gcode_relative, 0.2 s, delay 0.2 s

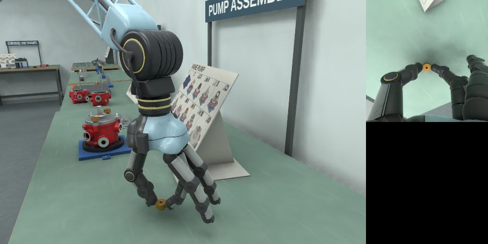R 594 -610 42, 1 -1 -100, 72 -70 1, 19, tips 0 -22 176, 30 102 173, 0 19 178, -30 103 172. Base. Camera 437 -1064 338, 40 87 -28, 90 -42 -2

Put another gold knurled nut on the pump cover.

G91 G1 X-5.2 Y12.2 Z21.9 A0.1 B0.0 C3.5 S4.1
